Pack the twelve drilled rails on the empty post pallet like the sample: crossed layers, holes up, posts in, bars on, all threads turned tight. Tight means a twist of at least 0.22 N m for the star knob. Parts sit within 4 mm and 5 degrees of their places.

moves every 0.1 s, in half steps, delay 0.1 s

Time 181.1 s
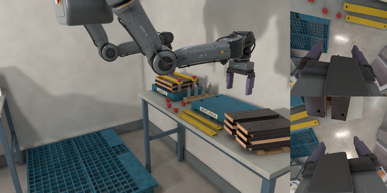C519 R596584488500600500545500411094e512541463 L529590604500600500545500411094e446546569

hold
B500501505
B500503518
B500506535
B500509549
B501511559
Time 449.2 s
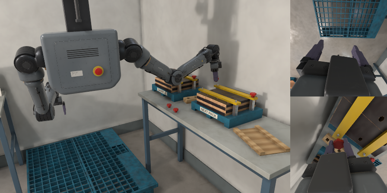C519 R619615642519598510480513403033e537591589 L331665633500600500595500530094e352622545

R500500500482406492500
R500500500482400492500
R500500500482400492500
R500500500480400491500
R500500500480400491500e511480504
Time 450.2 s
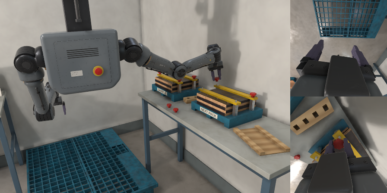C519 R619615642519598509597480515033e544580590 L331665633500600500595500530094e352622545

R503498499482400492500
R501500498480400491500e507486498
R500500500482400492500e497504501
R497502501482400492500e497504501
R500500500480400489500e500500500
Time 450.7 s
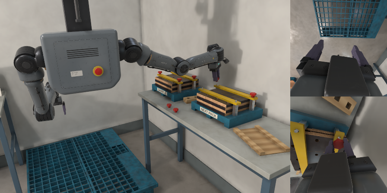C519 R619615642518598509540484590033e546576590 L331665633500600500595500530094e352622545

R500498500482402490500e500500500
R500500500487430494500
R500500500495472496500
hold
R500500500500500500500
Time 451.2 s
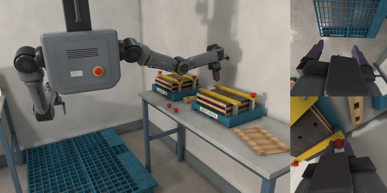C519 R619615642519598509490492599033e547575589 L331665633500600500595500530094e352622545

hold
R502502501
R504508499
R505514497
R507516498
R506516500
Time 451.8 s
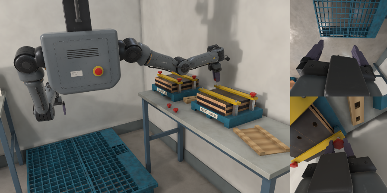C519 R620617641519598509490493599033e548575587 L331665633500600500595500530094e352622545

R504514499
R504510501
R504508501
R504504501
R504504501
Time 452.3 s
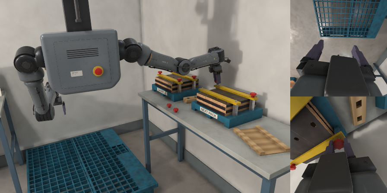C519 R621620641519598509490493599033e548575586 L331665633500600500595500530094e352622545

R503504503
R505504504
R503504503497498508500
R499504502492498518500
R499506502488500523500
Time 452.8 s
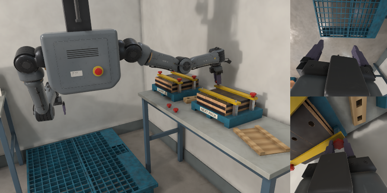C519 R622621642514599508490494599033e551568588 L331665633500600500595500530094e352622545

R500506500488500523500
R499504497492500516500
hold
hold
hold
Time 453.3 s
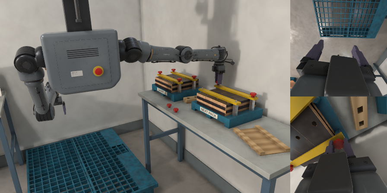C519 R622622642500600501490499600033e551559591 L331665633500600500595500530094e352622545

R496502499497546501500
R496502499497592501500e493524502
R498502499499606502500
R498502499499606502500
R498502499500608500500
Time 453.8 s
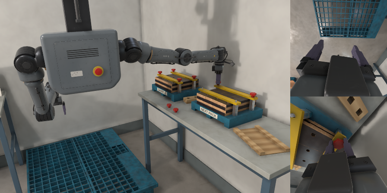C519 R622622642500600500552500585033e550564591 L331665633500600500595500530094e352622545

R498502499500608500500
R498502499500608500500
R498502499500606500500
R500502500502606501500
R500502500502606501500
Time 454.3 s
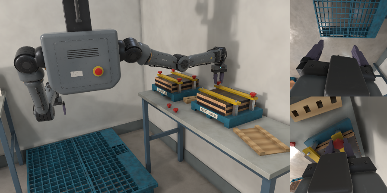C519 R622622642501600500600499499033e546573593 L331665633500600500595500530094e352622545

R499502502500606500500
R499502502500606500500
R500502500502606501500
R500502500502606501500
R499502502500606500500e498472518
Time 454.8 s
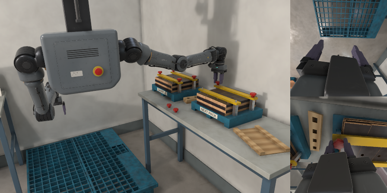C519 R622622642500600500551500414033e545571596 L331665633500600500595500530094e352622545

R499502502501608498500
R500502500501606498500
R502502501500606500500
R502502501500606500500
R500502500501606498500
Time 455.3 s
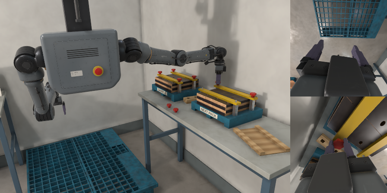C519 R622622642499600500453500412033e545562600 L331665633500600500595500530094e352622545

R500502500501606498500
R501502498498606499500
R501502498498608499500e501488503
R501502498499608497500e497506501
R500502500498606499500
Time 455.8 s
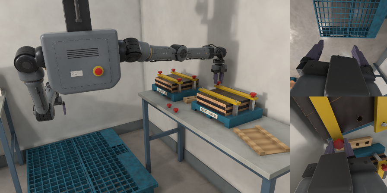C519 R622622642500600500400500494033e545558601 L331665633500600500595500530094e352622545

R500502500498606499500e500502500
R499502497498606499500
R499502497498608499500
R498502499498608499500e500504500
R498502499498598499500
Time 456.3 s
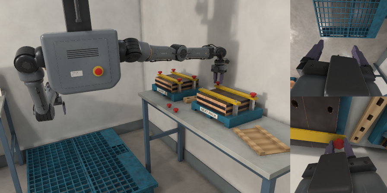C519 R622622642500600500443500582033e545558601 L331665633500600500595500530094e352622545

R499502497500560500500e500502500
R499502497500522500500
hold
hold
R498502499497498501510
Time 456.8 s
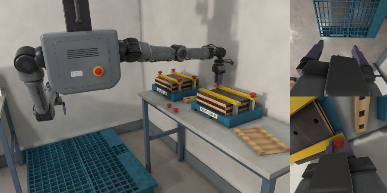C519 R622622642500600501478499597033e545558601 L331665633500600500595500530094e352622545

hold
hold
hold
hold
hold
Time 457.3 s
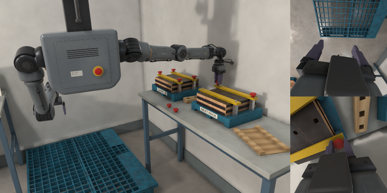C519 R622622642500600500477500597043e545558601 L331665633500600500595500530094e352622545

R500500500500492500500
R502500501500454500500
R500500500500412500500e499520496
R500500500500394500500
R500500500500392500500
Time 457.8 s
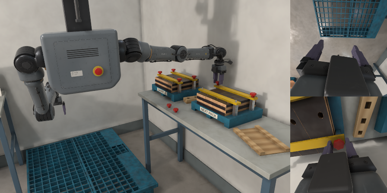C519 R622622642500600500437500577043e545561601 L331665633500600500595500530094e352622545

R500500500500392500500
R500500500500390500500
R501500498500390500500e499534485
R501500498500392500500
R500502500500392500500
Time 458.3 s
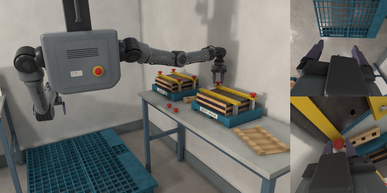C519 R622622642501600500401500484043e544569597 L331665633500600500595500530094e352622545

R502500501501392503500
R502500501501392503500
R500500500500392500500
R498502499500390500500
R500502500500392500500
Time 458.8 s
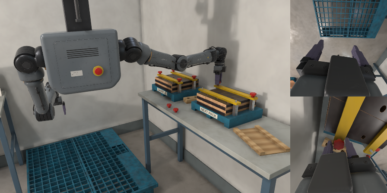C519 R622622642500600500465500407043e545573594 L331665633500600500595500530094e352622545

R502498501502392501500
R500498500502392501500
R500500500500392500500e518472491
R500502500500392500500
R502498501500392500500
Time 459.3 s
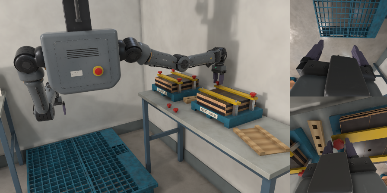C519 R622622642501600500563500423043e548568592 L331665633500600500595500530094e352622545

R500498500499392502500
R500500500499392502500
R500500500502392501500
R500500500502392501500
R500500500500390500500
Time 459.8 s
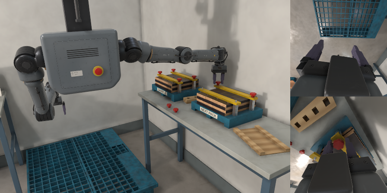C519 R622622642500600500599500516043e551558591 L331665633500600500595500530094e352622545

R500500500500390500500e499504502
R500500500500392500500
R500500500500392500500
R502498501500390500500e498504499
R502500501500390500500
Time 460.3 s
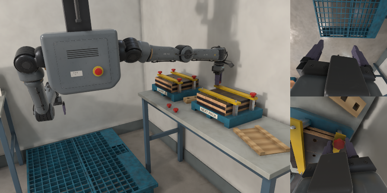C519 R622622642500600500536500593043e551558591 L331665633500600500595500530094e352622545

R500502500500392500500e499504497
R500500500500392500500
R500500500500398500500
R502498501500436500500
R500500500500478500500
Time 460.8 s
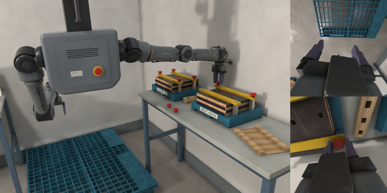C519 R622622642500600500443500582043e551557591 L331665633500600500595500530094e352622545

hold
R500500500500500500480
hold
hold
hold
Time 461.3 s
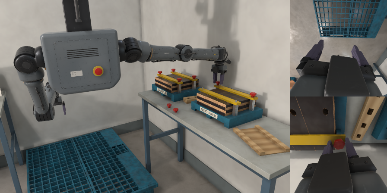C519 R622622642500600500439500579043e551557591 L331665633500600500595500530094e352622545

hold
hold
hold
hold
R500500500500508500490
R500500500500546500490e498512499
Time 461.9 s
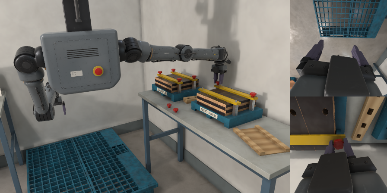C519 R622622642500600500441500581033e551557591 L331665633500600500595500530094e352622545

R500500500500588500500
R500500500500606500500
R502500501500608500500e493526502
R502500501501610498500
R500500500501610498500
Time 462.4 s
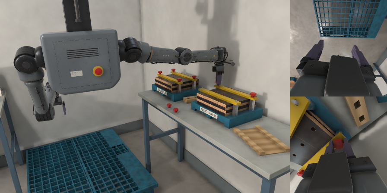C519 R622622642500600500532500595033e550564592 L331665633500600500595500530094e352622545

R502500501501608498500
R502500501500608500500
R502500501500608500500
R502500501499608497500
R502500501499608497500
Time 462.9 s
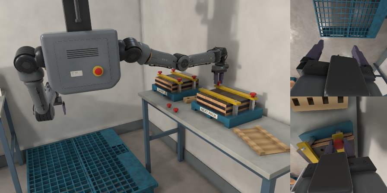C519 R622622642499600500598501520033e546571593 L331665633500600500595500530094e352622545

R502500501498608499500
R502500501498608499500
R500500500499608497500
R500500500499608497500
R502500501498608499500
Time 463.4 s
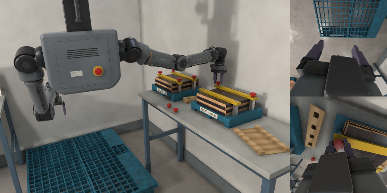C519 R622622642500600500567500425033e544571596 L331665633500600500595500530094e352622545

R502500501500608500500
R500500500500608500500
R500500500498608499500
R500500500498610499500
R500500500500608500500
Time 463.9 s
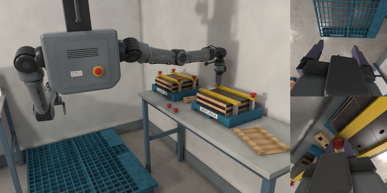C519 R622622642500600500469500405033e545562600 L331665633500600500595500530094e352622545

R500500500500608500500
R500500500500610500500
R500500500500608500500e500498500
R500500500500608500500
R500500500500610500500e500500500
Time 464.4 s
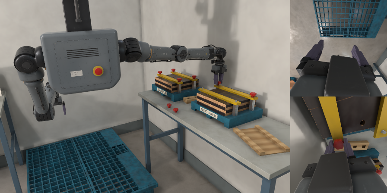C519 R622622642500600500402500479033e545558601 L331665633500600500595500530094e352622545

R500500500500610500500
R500500500500608500500e500500500
R500500500500608500500e501506498
R500500500500610500500
R500500500500610500500
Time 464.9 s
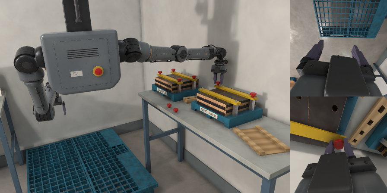C519 R622623642500600500433500574033e545558601 L331665633500600500595500530094e352622545

R500500500500602500500e498504499
R500500500500562500500
R500500500500522500500
hold
hold
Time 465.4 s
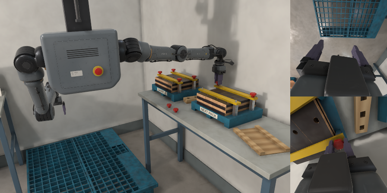C519 R622623642500600499476500597033e545558601 L331665633500600500595500530094e352622545

R500500500500500500510
hold
hold
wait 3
R500500500500492500500
R500500500500452500500
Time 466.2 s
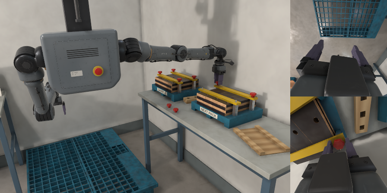C519 R622623642500600499475500597043e545558601 L331665633500600500595500530094e352622545

R499500502502412501500e497524495
R499500502502394501500
R501502498500392500500
R500502500500392500500
R500500500500390500500
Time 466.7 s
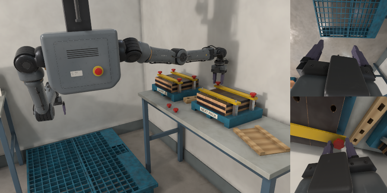C519 R622623642500600500410500544043e545565599 L331665633500600500595500530094e352622545

R500500500500390500500
R500500500502392501500
R500500500502392501500
R501500498500392500500
R500500500500390500500
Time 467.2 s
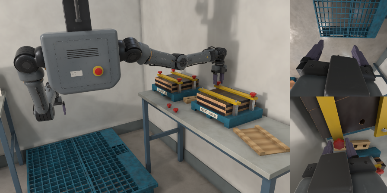C519 R622623642500600500417500444043e545572595 L331665633500600500595500530094e352622545

R500500500500390500500
R500500500500392500500
R500502500499392502500e512486489
R500500500501392503500
R502498501502392501500
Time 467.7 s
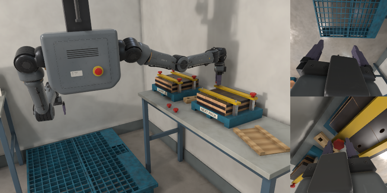C519 R622623642500600499508499400043e547570593 L331665633500600500595500530094e352622545

R500500500500392500500e518460491
R500500500500392500500
R500498500502392501500
R500500500499392502500
R500500500499392502500
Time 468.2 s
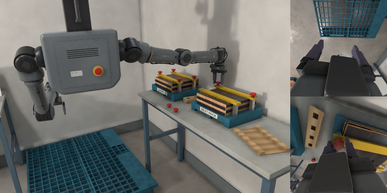C519 R622623642500600500590500457043e551560591 L331665633500600500595500530094e352622545

R500498500502392501500
R500498500500392500500e499502496
R500500500500390500500
R497502501500390500500e500500500
R502500501500392500500e498506499
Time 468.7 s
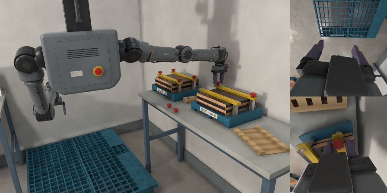C519 R622623642500600500583500556043e551558591 L331665633500600500595500530094e352622545

R500502500500390500500
R500500500500390500500e500498500
R503498499500392500500e499504502
R500500500500392500500
R500500500500390500500
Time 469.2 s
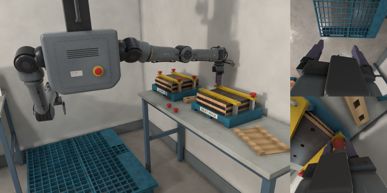C519 R622623642500600500493500600043e551558591 L331665633500600500595500530094e352622545

R500500500500398500500e499504502
R500500500502438501500
R500502500502478501500
hold
R500500500500502500481
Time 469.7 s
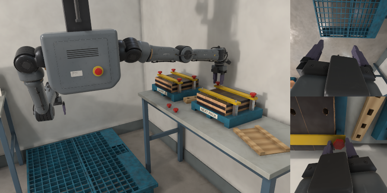C519 R622623642500600500438500578043e551558591 L331665633500600500595500530094e352622545

hold
R500500500
hold
hold
hold
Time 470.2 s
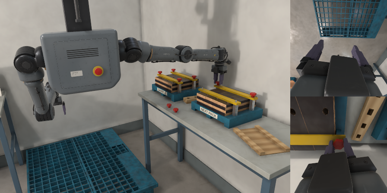C519 R622623642500600500438500579032e551558591 L331665633500600500595500530094e352622545

R500500500500506500490
R500500500500546500490
R500500500500588500500e496522501
R500500500500606500500
R500500500500608500500
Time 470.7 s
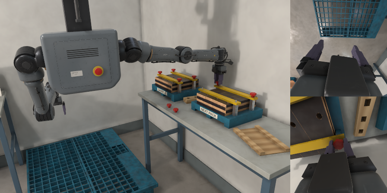C519 R622623642500600500479500598032e550562591 L331665633500600500595500530094e352622545

R500500500500608500500e487538506
R499500502500610500500
R499500502500610500500
R502500501500608500500
R502500501500608500500
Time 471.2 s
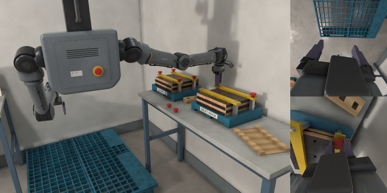C519 R622623642500600500574500567032e547570593 L331665633500600500595500530094e352622545

R501500503500608500500
R499500502501608498500
R500500500501608498500
R502500501500608500500
R502500501500608500500
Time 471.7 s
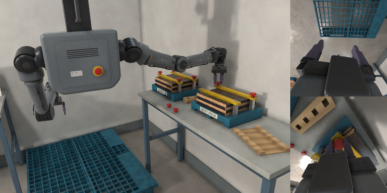C519 R622623642500600500595500470032e545572595 L331665633500600500595500530094e352622545

R502500501500608500500
R502500501498608499500
R502500501498608499500
R500500500501608498500
R500500500501610498500
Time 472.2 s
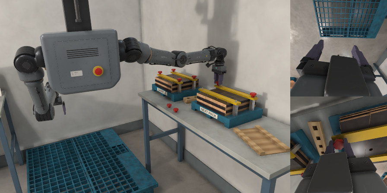C519 R622623642500600500522500403032e545565599 L331665633500600500595500530094e352622545

R502500501500608500500
R502500501500608500500
R500500500500608500500
R500500500500608500500e499494502
R500500500500608500500
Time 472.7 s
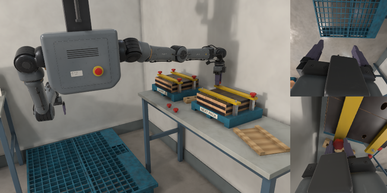C519 R622623642500600500427500432032e545559601 L331665633500600500595500530094e352622545

R500500500500610500500e503502499
R500500500500610500500
R500500500500610500500e503500499
R500500500500610500500e501506498
R500500500500608500500e501506498
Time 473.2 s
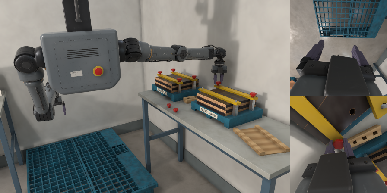C519 R622623642500600500404500529032e545559601 L331665633500600500595500530094e352622545

R500500500500608500500e500500500
R500500500500610500500
R500500500500602500500
R500500500500564500500
hold
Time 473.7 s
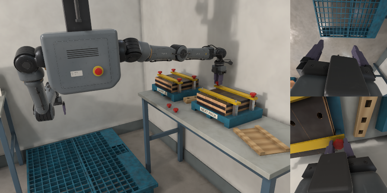C519 R622623642500600500470500595032e545557601 L331665633500600500595500530094e352622545

hold
hold
R502500501500500500511
hold
R500500500
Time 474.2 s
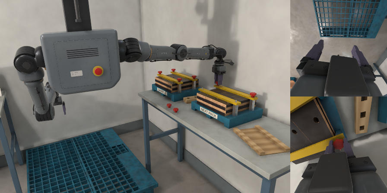C519 R622623642500600500474500597032e545557601 L331665633500600500595500530094e352622545

hold
hold
hold
R499500502500476500500
R500500500500430500500
